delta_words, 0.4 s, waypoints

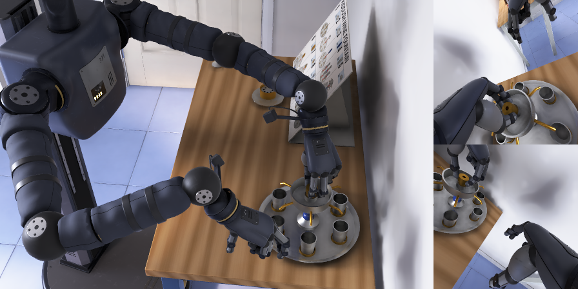R 46 933 684, -2 100 -4, 100 1 -8, 90, tips 15 -6 124, 23 99 126, 6 99 125, -10 40 66, -21 39 59. L 191 951 870, 0 100 0, -19 0 98, 17, tips 20 -29 124, 24 -62 126, 4 -60 125, -10 -43 56, -22 -42 51. Base. Camera 1086, -3 68 74, 100 4 0

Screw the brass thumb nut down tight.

R right 0 close 1t500500500i500499500m500500500r500500500l500500500 L up 1 away 1 tipaway 0 open 9t500505500i500495500m500495500r500500500l500500500 B500500500
